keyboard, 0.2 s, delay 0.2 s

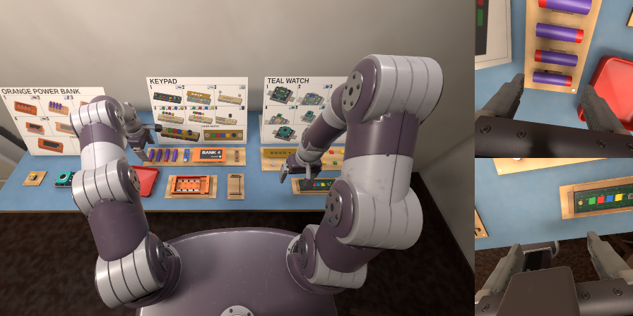R 210 653 339, 0 100 0, 100 0 6, 94. L -390 737 517, 1 100 0, -4 0 -100, 82. Base. Camera 796, 0 84 54, 100 0 0

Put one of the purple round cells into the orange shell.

-
